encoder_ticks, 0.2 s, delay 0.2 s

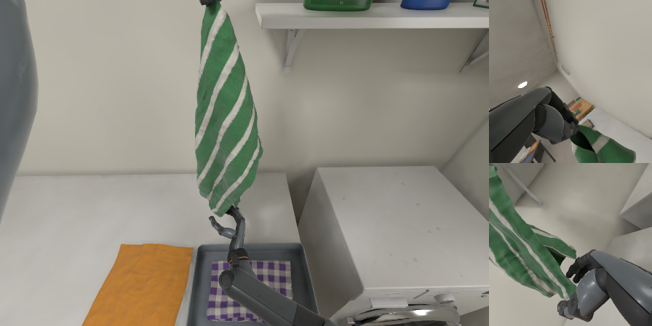R joints 17 5 -63 72 83 47 33, 531 144 977, 53 84 14, 85 -53 0, 45, tips 17 17 124, 26 78 125, 6 78 125, -15 77 121. L joints 153 13 -142 65 117 -116 112, 562 116 1559, 3 55 -83, -5 -83 -55, 0, tips 18 -42 123, 24 -52 125, 6 -45 123, -13 -47 121. Torso joints 835. Base. Head 7 43. Camera 133 10 1595, 73 9 -68, 12 -99 0
2238,2103,1330,2864,2987,2582,2422,45,17,17,124,26,78,125,6,78,125,-15,77,121,3784,2199,437,2791,3384,728,3317,0,18,-42,123,24,-52,125,6,-45,123,-13,-47,121,835,0,0,2048,2127,2538

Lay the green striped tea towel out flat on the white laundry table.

2237,2103,1333,2869,2990,2578,2415,33,17,24,123,26,71,125,6,73,125,-15,70,121,3784,2199,437,2791,3384,727,3317,0,21,-69,110,23,-33,117,6,-39,120,-13,-47,121,835,0,0,2048,2127,2537
